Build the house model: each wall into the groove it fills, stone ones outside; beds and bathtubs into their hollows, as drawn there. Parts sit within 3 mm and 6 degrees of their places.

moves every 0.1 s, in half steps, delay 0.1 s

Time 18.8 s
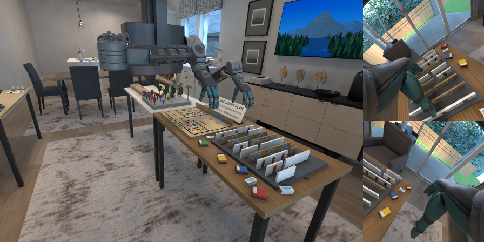C522 R530558448500600500545500411096t515488623i521606624m504606625r487607622e438509427 L586575505499600500456500590096t515512623i521394624m504394625r487393622e550560607

hold
R500496500 L500496500
R500486500e500486500 L500486500e500486500
R500470500e500470500 L500470500e500468500
R500456500e500458500 L500456500e500458500
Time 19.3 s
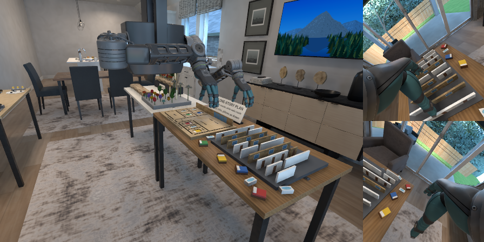C522 R530554448500600500545500411096t515488623i521606624m504606625r487607622e438506427 L586572505499600500456500590096t515512623i521394624m504394625r487393622e550557607

R500448500e500452500 L500448500e504456498
R500450500e500452500 L500450500e504456498
R500452498e500454500 L502452500e504456500
R500458500e500458500 L500458500e502458500
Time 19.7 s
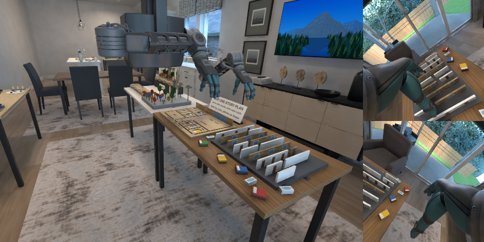C522 R530545448500600500545500411096t515488623i521606624m504606625r487607622e438498427 L586563505499600500456500590096t515512623i521394624m504394625r487393622e551550607

R500458500e500460500 L500458500e500460500
R500462500e500460500 L500460500e498460500
R500460500e500458500 L500460500e498458500
R500460500e500458500 L500460500e498458500
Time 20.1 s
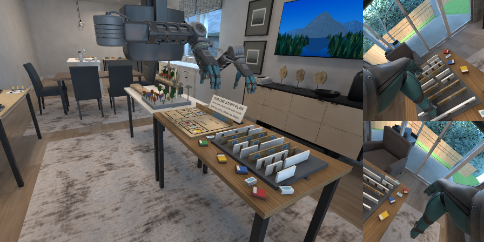C522 R530536448500600500545500411096t515488623i521606624m504606625r487607622e438489427 L586554505499600500456500590096t515512623i521394624m504394625r487393622e551541607

R500458500e500458500 L500460500e500458500
R500462500e500460500 L500462500e498458500
R500470500e500464500 L500470500e494458502
R500484500e500478500 L500484500e494472502
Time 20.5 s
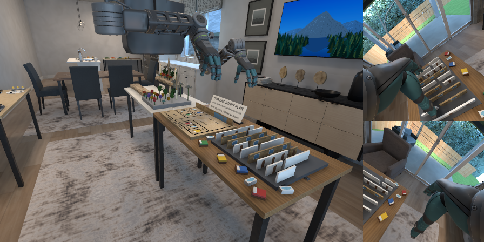C522 R530527448500600500545500411096t515488623i521606624m504606625r487607622e438478427 L586545505499600500456500590096t515512623i521394624m504394625r487393622e550530607

hold
hold
hold
hold
L500498500
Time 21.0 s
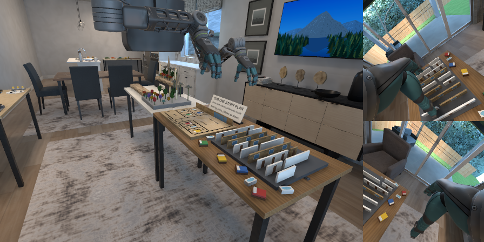C522 R530527448500600500545500411096t515488623i521606624m504606625r487607622e438477427 L586544505499600500456500590096t515512623i521394624m504394625r487393622e550529607

B500500497
B500501491
B500502481
B500503471
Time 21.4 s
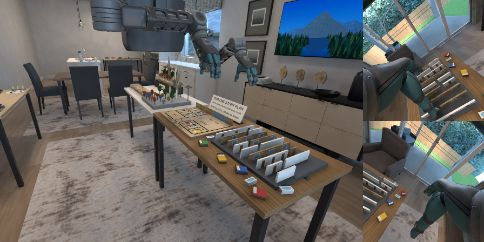C522 R529526447500600500543500410096t515488623i521606624m504606625r487607622e437477428 L586544503499600500458500591096t515512623i521394624m504394625r487393622e551529606

B500505461
B500506453
B499506445
B499507438
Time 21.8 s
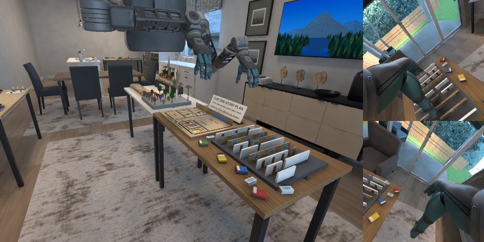C522 R517526440500600500530500405096t515488623i521606624m504606625r487607622e423477434 L581544487499600500471500596096t515512623i521394624m504394625r487393622e562528594

B499508431
B498509426
B497509422
B497510419
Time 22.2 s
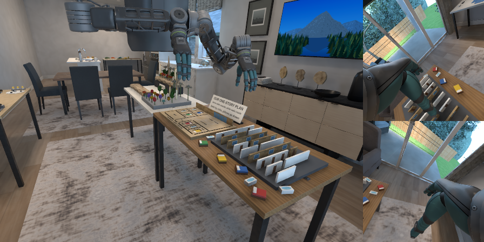C522 R498526432500600500509500400096t515488623i521606624m504606625r487607622e404477447 L570544465499600500492500600096t515512623i521394624m504394625r487393622e574528573

B496510418
B495509417
B495509418
B495509419
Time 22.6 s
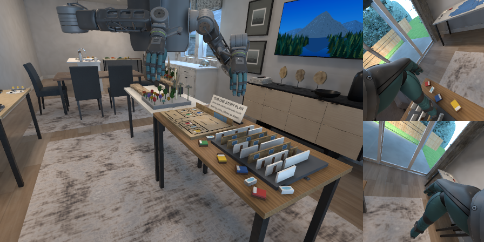C522 R477527431500600500487500401096t515488623i521606624m504606625r487607622e390477462 L555544447499600501514500599096t515512623i521394624m504394625r487393622e581528555

B494508422
B494507427
B495506432
B495505438
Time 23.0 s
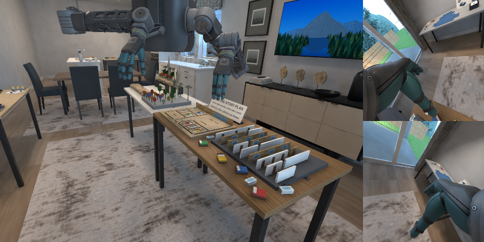C522 R455526434500600500465500406096t515488623i521606624m504606625r487607622e377477484 L534544432499600501536500593096t515512623i521394624m504394625r487393622e584528531

B495504445
B496503454
B497502462
B497502471
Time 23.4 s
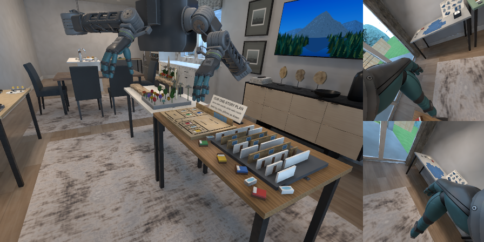C522 R440526439500600500451500413096t515488623i521606624m504606625r487607622e371477502 L518544425500600501550500587096t515512623i521394624m504394625r487393622e582528514

B498502481
B499501491
hold
hold
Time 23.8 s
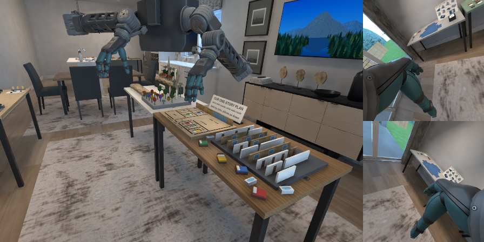C522 R435526442500600500447500415096t515488623i521606624m504606625r487607622e369477510 L513544424499600501554500584096t515512623i521394624m504394625r487393622e581528508

hold
hold
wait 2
Lr500504501
Li501500500m501500500r500524499
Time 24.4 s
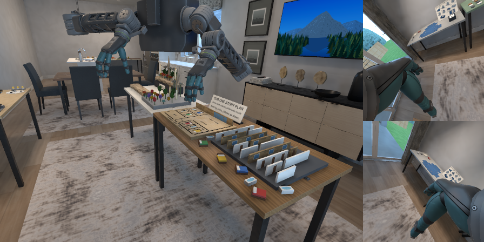C522 R435526442500600500447500415096t515488623i521606624m504606625r487607622e369477509 L513544424499600501554500584096t515512623i521394624m504394625r487393622e581528508

Li502500500m502500500r501558481
Lr502560455
Li502500500r503539449
hold
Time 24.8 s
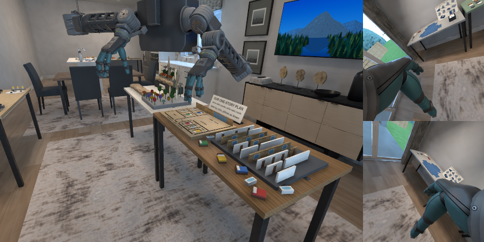C522 R435526442500600500447500415096t515488623i521606624m504606625r487607622e369477509 L513544424499600501554500584096t515512623i523395624m506394625r489456592e581528508

Lr501501488
Lr500500494
R494500504 Lt500492501i500508501m500508500
R474504522 Lt500488501m500512500
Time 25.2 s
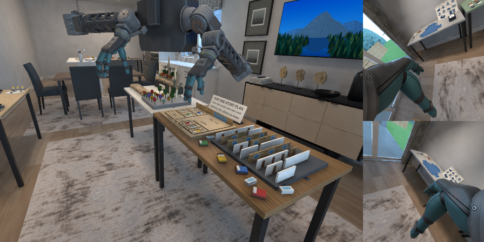C522 R435526442500600500447500415096t515488623i521606624m504606625r487607622e369477510 L513544424499600501554500584096t515512623i524395624m506394625r490460568e581528508

R449508540 Lt500492501i500507501
R430510556 Lt500495500i500504500
R423510563 Lt500496501i500503500
R419512567 Lt500499500i500500499
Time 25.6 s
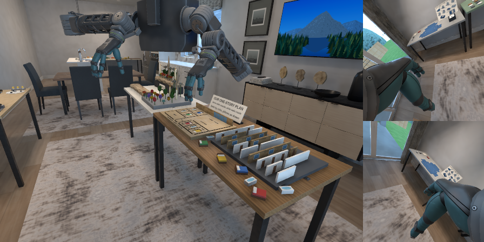C522 R426528449500600500447500415096t515488623i521606624m504606625r487607622e360477518 L513544424499600501554500584083t515502624i524404626m506405625r490460566e581529508

R417512567 Li500501500
R417512567
R417512567
R417512567
